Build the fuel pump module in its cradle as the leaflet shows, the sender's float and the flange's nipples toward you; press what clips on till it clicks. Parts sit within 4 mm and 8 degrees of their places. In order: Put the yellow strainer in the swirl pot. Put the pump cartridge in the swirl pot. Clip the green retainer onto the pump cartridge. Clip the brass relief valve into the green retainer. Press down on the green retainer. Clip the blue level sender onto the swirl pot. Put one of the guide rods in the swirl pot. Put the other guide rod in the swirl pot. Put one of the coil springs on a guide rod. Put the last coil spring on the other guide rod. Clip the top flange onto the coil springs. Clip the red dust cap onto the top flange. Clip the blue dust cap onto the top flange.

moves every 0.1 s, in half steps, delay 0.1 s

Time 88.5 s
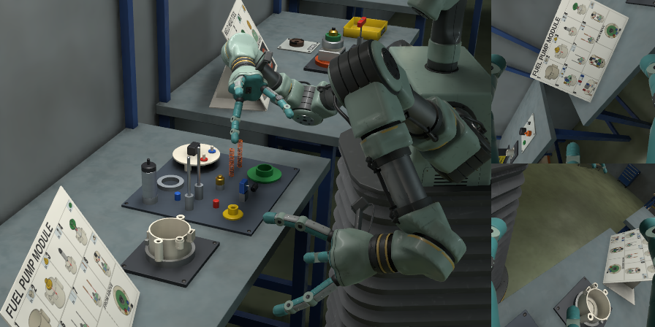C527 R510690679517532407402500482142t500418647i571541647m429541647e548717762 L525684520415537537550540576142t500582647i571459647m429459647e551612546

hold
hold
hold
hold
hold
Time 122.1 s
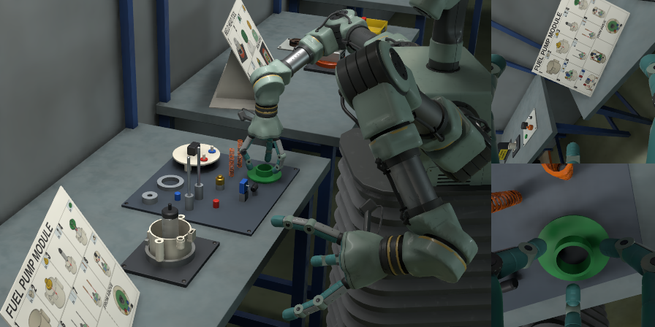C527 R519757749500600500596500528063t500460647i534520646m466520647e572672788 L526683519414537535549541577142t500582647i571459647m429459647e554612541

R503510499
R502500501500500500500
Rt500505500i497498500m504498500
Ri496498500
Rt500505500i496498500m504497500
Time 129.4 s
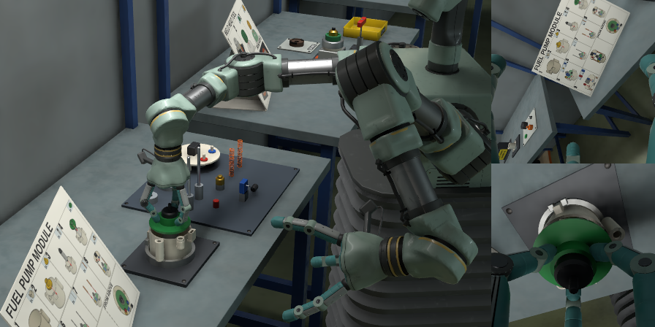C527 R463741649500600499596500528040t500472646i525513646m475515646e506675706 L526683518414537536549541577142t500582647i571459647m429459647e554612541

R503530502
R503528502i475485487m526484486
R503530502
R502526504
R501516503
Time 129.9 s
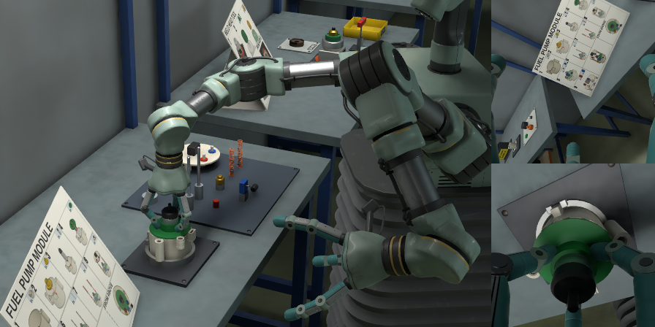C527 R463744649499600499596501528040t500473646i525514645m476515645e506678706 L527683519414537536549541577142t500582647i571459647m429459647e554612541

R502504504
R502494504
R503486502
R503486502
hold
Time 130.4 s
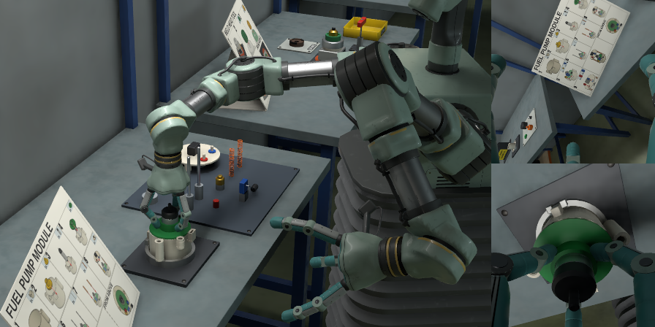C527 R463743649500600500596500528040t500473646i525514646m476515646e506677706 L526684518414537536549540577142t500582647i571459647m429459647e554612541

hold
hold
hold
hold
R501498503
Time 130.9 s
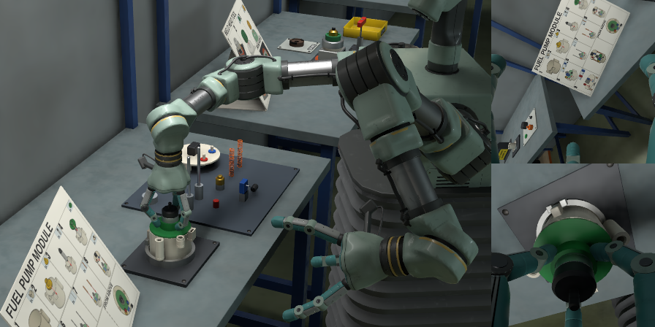C527 R463742649500600499596501528040t500473646i525514646m476515646e506676706 L527683518414537536549541577142t500582647i571459647m429459647e554612541

R502502501t500516494i480489491m520488491
R503502502t500506499i493496498m507496498
Rt500499500i501500500m499500500
Rt500498500i502501500m498501500
Rt500497499i503502500m498502500
Rt500497500i503502500m497502500
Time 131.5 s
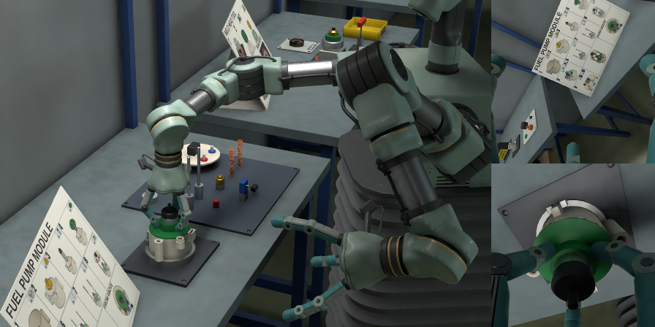C527 R463743649499600499596501528046t500470646i527515646m473516646e506677706 L527683518414537536549541577142t500582647i571459647m429459647e554612541

Rt500496500i503503500m496502500
Rt500496500
Rt500497500
hold
R503496502i501500500
R503478502
R502458504
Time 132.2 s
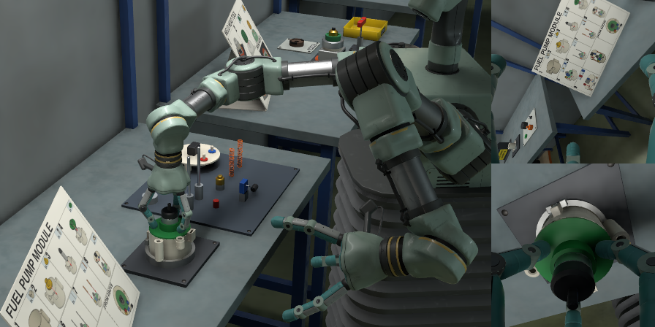C527 R463743649500600499596501528055t500464646i531518646m469518646e506677706 L527683518414537536549541577142t500582647i571459647m429459647e554612541

R501430503499502502500
R503414502498502503500t500503500i497498500m503498500
R504400505494504515500t500504500i496498500m504497500
R508396510489508526500e506460555
R511394520485512536500t500504500i496498500m504498500
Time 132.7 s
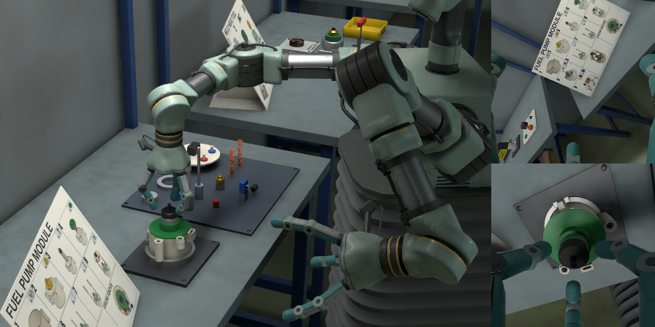C527 R463729649496600498596504527051t500467646i529517646m471517646e505668709 L526683518414537536549541577142t500582647i571459647m429459647e554612541

R515394527484512537500t500504500i497498500m503498500
R517392543485512536500t500502499i497498499m504498499
R522396556486512534500t500509497i488493496m513493495
R526406576490514529500t500502500i497498499m503498499
R533422590494514523500t500509498i489494496m510494496
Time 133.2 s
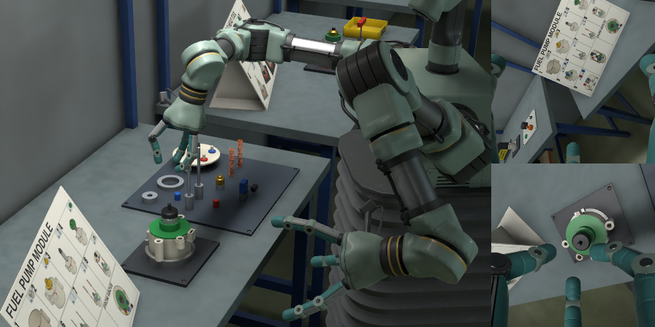C527 R465705656468594489593533516037t500473645i523513645m478513645e510659728 L527683519414537536549541577142t500582647i571459647m429459647e554612541

R536446607498516513500t500496502i505503503m494503503
R537468615502516504500
R539494619506516499500
R539514619507514497500t500498501
R537534615507514497500
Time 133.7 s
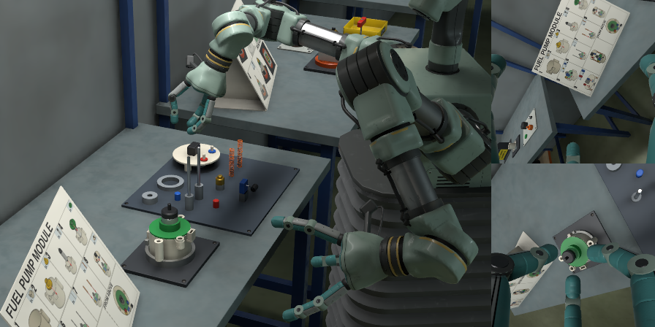C527 R472694679457590492590543505038t500472646i523513647m477513646e520654749 L527683519414537536549541577142t500582647i571459647m429459647e554612541

R535548611505516496500
R534562606505516496500
R533570600504516498500
R531580592504514498500
R529586585503514495500
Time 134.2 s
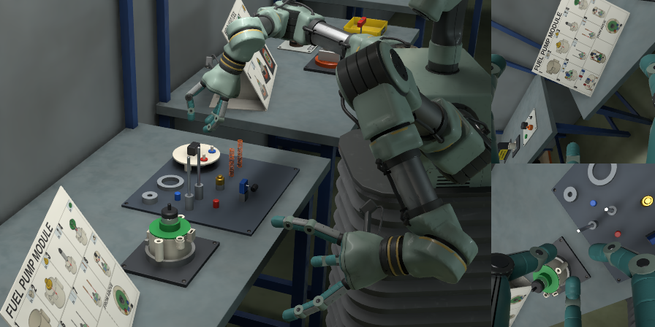C527 R480705704458591501591542496039t500472647i524514647m476514647e534660767 L527683519414537536549541577142t500582647i571459647m429459647e554612541

R526592579502514487500
R522596574500514478500
R520600567497514469500
R515602559495514465500
R513600548493514461500
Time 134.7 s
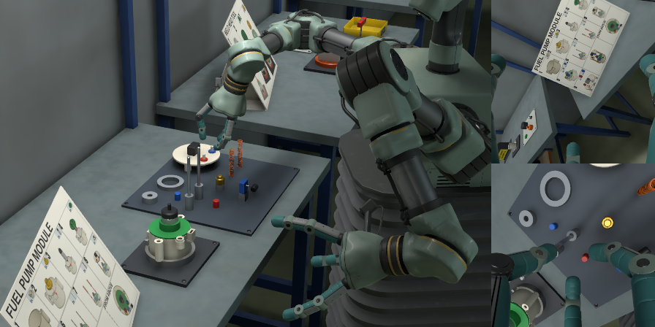C527 R486727721470595505594530486039t500472647i524514647m476514647e545670775 L527683519414537536549541577142t500582647i571459647m429459647e554612541

R511594541492512463500
R508578530491510467500
R507560522493506475500
R505534511496504485500
hold
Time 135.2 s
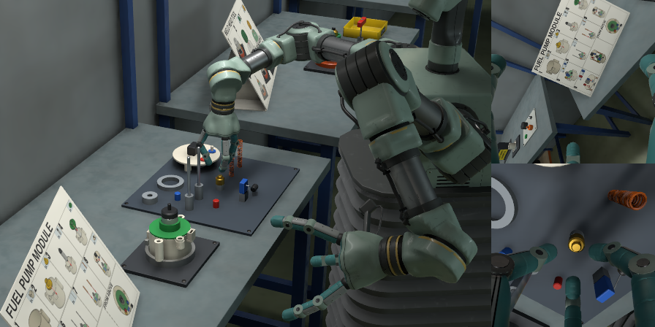C527 R489747730497600500597503476039t500472647i524514647m476514647e544677774 L526683519414537536549541577142t500582647i571459647m429459647e554612541

hold
hold
R503496499
hold
hold
R501496498
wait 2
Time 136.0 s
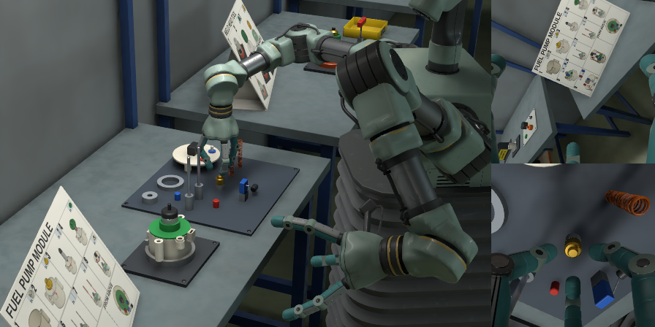C527 R489749730500600500597500475039t500472647i524514647m476514647e544677774 L526683519414537535549541577142t500582647i571459647m429459647e554612541

hold
R502510501
R502524501
R502538501
R503540499
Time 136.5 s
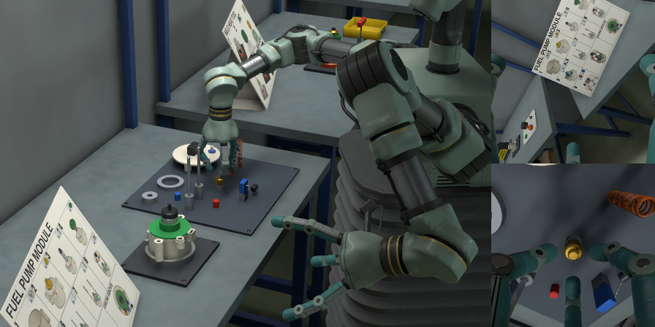C527 R489751730500600500597500475039t500472647i524514647m476514647e543678774 L527683519414537536549541577142t500582647i571459647m429459647e554612541

R503536499
R503528499
R502516501
hold
hold
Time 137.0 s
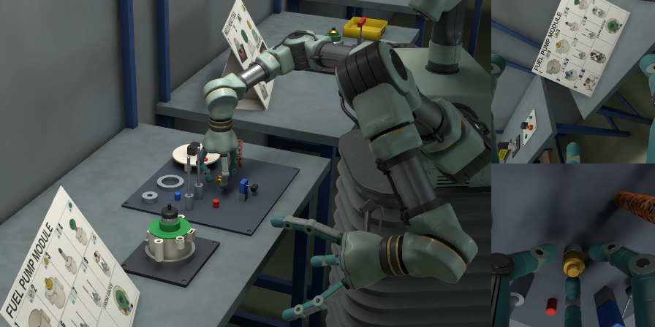C527 R489759730500600500597500476039t500472647i524514647m476514647e543682773 L526683519414537536549541577142t500582647i571459647m429459647e554612541

Rt500505500i496498500m504498500
Ri495497500
Rt500505500m504498500
Rt500505500i495497500m505497500
Rt500505500i495497500
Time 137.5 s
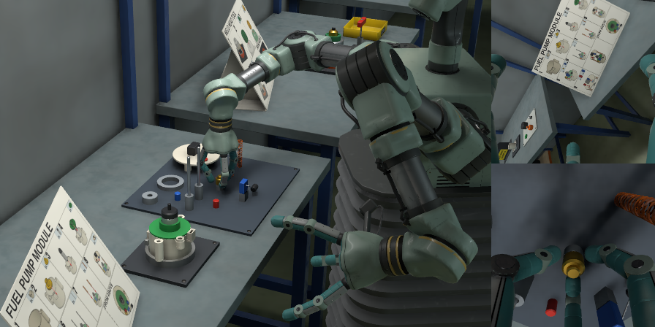C527 R489759730500600500597500476030t500477647i520511647m480512647e543682773 L527683519414537536549541577142t500582647i571459647m429459647e554612541

Rt500505500i495497500m505497500
Rt500505500i495497500m505497500
Rt500503500i499499500m501500500
Rt500508496i489494494m510494494
R503498499t500515491i479488486m520489487
R503496499t500521487i472484480m527485481
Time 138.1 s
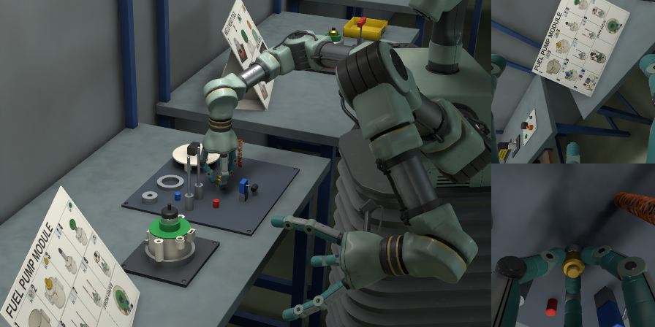C527 R489758730500600500597500475020t500483647i516509647m484509647e543682773 L527683519414537536549541577142t500582647i571459647m429459647e554612541

R503488499t500520489i474485482m526486483
R502478501
R502466501i474485482
R501460498
R501460498
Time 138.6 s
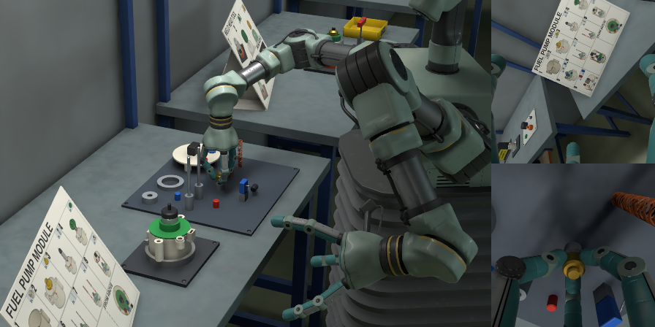C527 R489756730500600500597500475017t500484646i514508646m485509646e543681773 L526683519414537536549541577142t500582647i571459647m429459647e554612541

R503466499
R502478501
hold
hold
R503498499
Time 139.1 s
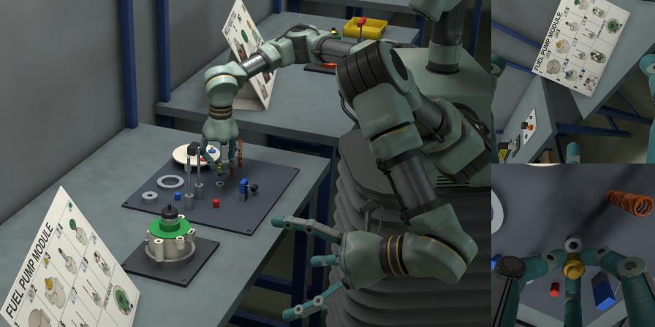C527 R489750730500600500597500476017t500484646i514508646m485509646e544678774 L527683519414537535549541577142t500582647i571459647m429459647e554612541

hold
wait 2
R502478494502500508500
R501454484505500518500
R499424473506502531500
R498408460507504536500
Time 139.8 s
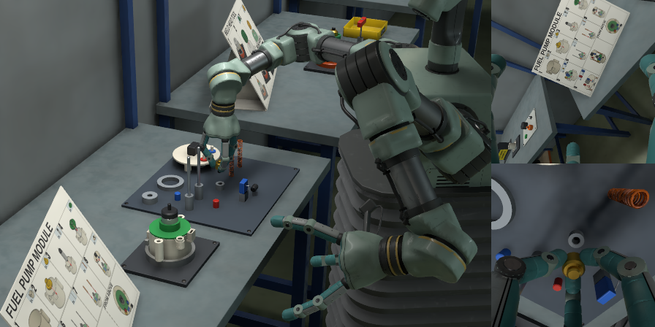C527 R489745729493600502597507476017t500484646i514508646m485509646e544677774 L526683519414537536549541577142t500582647i571459647m429459647e554612541

R496396449506504541500
R495392441503504541500
R490392433499504536500e474462485
R489396427495502528500
R487402420492502519500
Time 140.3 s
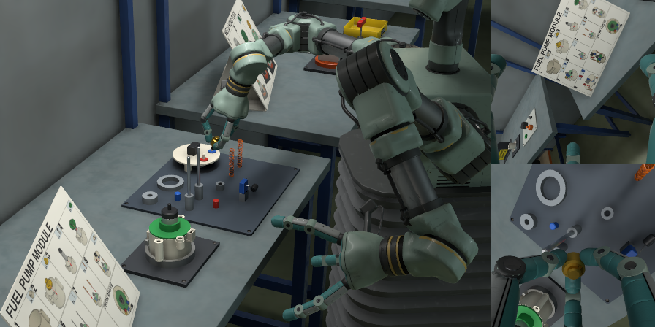C527 R486722716464593505589536473017t500484646i514508646m485509646e544670775 L527683519414537535549541577142t500582647i571459647m429459647e554612541

R486406415489502509500
R484412407489502502500
R482416403487502501500
R481426397487502501500
R482434393487502501500
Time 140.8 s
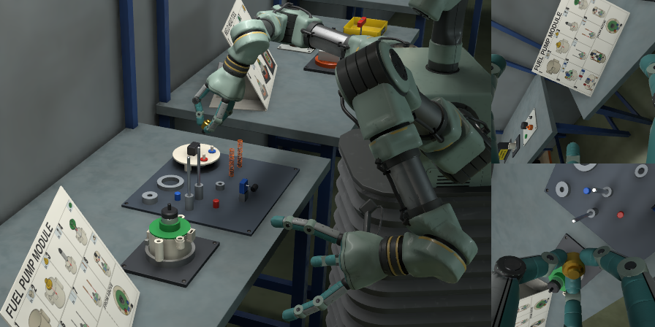C527 R482702696459591498587539468017t500484646i514508646m485509646e531661764 L526683519414537535549541577142t500582647i571459647m429459647e554612541

R482444388486502500500
R480454384486500500500
R478468383486500500500
R478482380487500498500t500518490i473486482
R478502380488502496500
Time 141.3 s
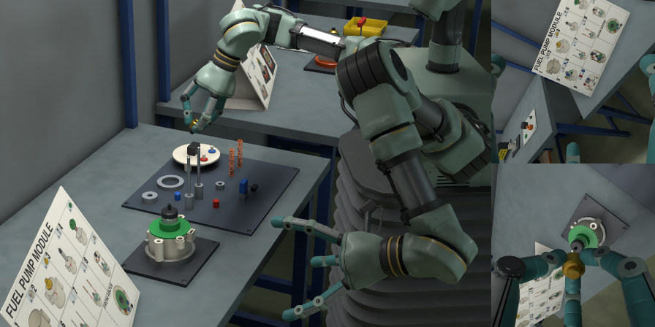C527 R476692670459591489586535464017t500484646i514508646m485509646e517656745 L527683519414537535549541577142t500582647i571459647m429459647e554612541

R480522382491502492500
R480548392497504483500
R481570404503502475500
R483588423507504468500
R488600440512504465500
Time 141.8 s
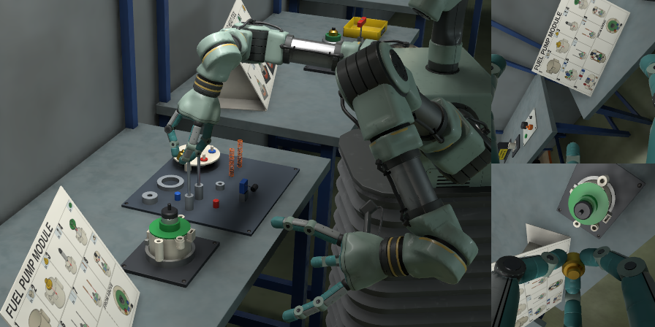C527 R471701645470595487589523461017t500484646i514508646m485509646e508660721 L527684518414537535549541577142t500582647i571459647m429459647e554612541

R491604460515504464500
R494604477517504465500m527487482
R498602489515502471500
R501598496511502476500
R503584499
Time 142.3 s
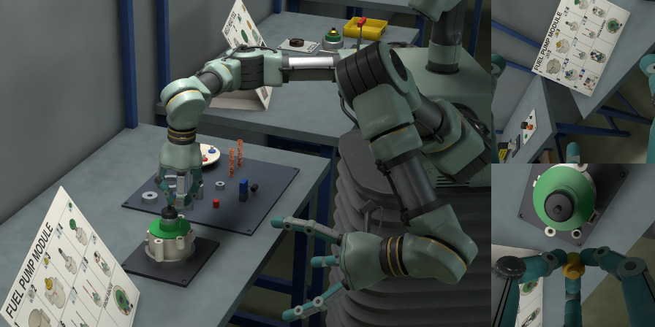C527 R470725637497600499592503460017t500484645i514508646m485509646e505669701 L526684518414537536549541577142t500582647i571459647m429459647e554612541

R501564503
R502534504
R502514504
hold
hold
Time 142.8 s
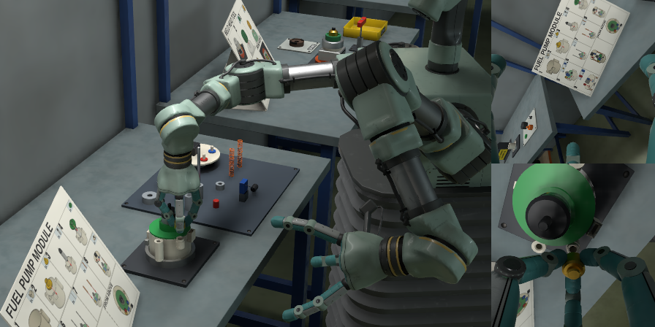C527 R470737637500600501591500460017t500484645i514508646m485509646e506676698 L527683519414537536549541577142t500582647i571459647m429459647e554612541

hold
R502508501
R502518501501500498500
R503524502
R503522502
R503514502
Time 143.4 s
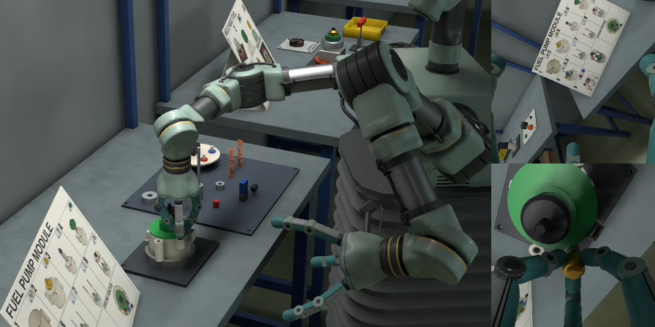C527 R470740637501600501591499460017t500484645i514508646m485509646e506678697 L527683518414537536549541577142t500582647i571459647m429459647e554612541

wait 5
R502496504
hold
hold
R502508504
R502520504
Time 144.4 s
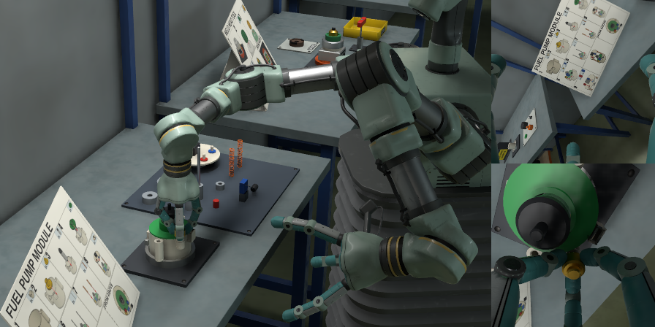C527 R470742637501600501591499460017t500484645i514508646m485509646e506679697 L527683518414537536549541577142t500582647i571459647m429459647e554612541

R503530502
R503528502
R503528502t500517491i473486481m526488483
Rt500519490i474485482m525485484
R502514504
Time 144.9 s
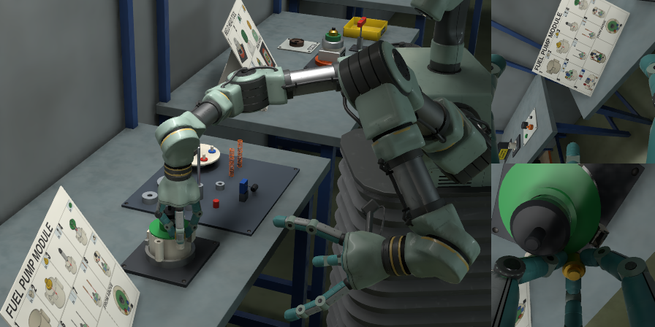C527 R470744637500600501591500459017t500485645i514509646m485509645e506681696 L527683518414537536549541577142t500582647i571459647m429459647e554612541

R504504505
R502494504
R503486502
R503486502
R505486503
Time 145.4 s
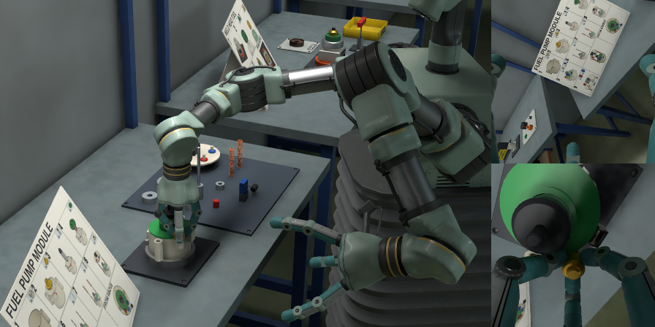C527 R469743637501600502591499460017t500484646i514508646m485508646e506680696 L526684518414537536549540577142t500582647i571459647m429459647e554612541

hold
hold
hold
R502498501
R502504501t500516492i480489488m519490489
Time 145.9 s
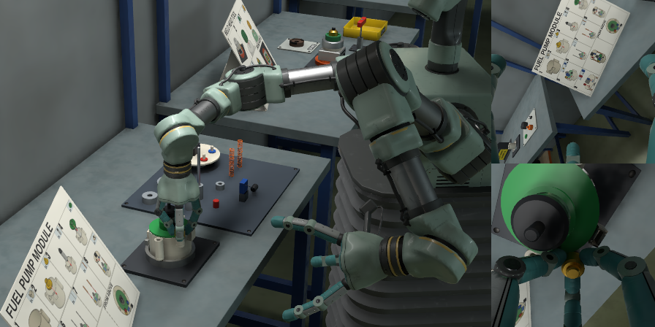C527 R470742637501600501591499460017t500483646i514508646m485508646e506680697 L526683518414537536549541577142t500582647i571459647m429459647e554612541

Rt500505498i493496497m507496497
Rt500499500i501500500m499500500
R502498504t500498500i502501500m499501500
Rt500497500i503501500m498501500
Rt500496499i503501499m498501499
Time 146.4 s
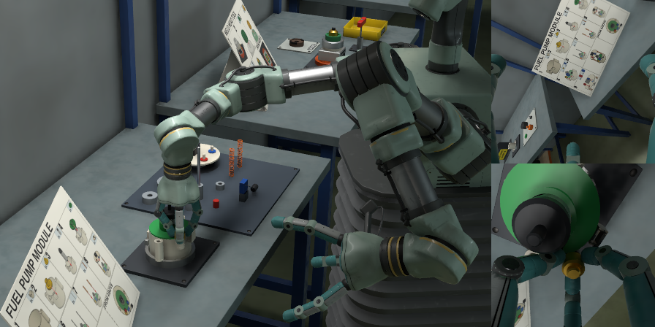C527 R470743637501600501591500460022t500481646i516509647m482510646e506680697 L527683518414537536549541577142t500582647i571459647m429459647e554612541

Rt500497500
Rm498501499
R503494502m499500500
R503476502i501501500
R503454502499500502500t500497501i503502501m498502501
